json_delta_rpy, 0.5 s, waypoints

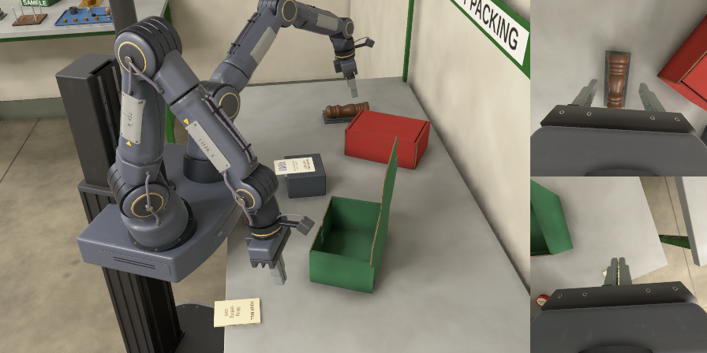R 388 -241 162, 17 0 -99, 0 -100 0, 2. L 323 749 117, 19 7 -98, 37 -93 0, 76. Base. Camera 686 -1029 986, -31 77 -56, 94 33 -6

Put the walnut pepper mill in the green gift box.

{"right": {"position": {"x": 0.1, "y": -0.5, "z": -0.3}, "grip": 0.06}, "left": {"position": {"x": -8.5, "y": -0.1, "z": -87.9}, "rotation": {"roll": 0.4, "pitch": 0.0, "yaw": 0.3}}}
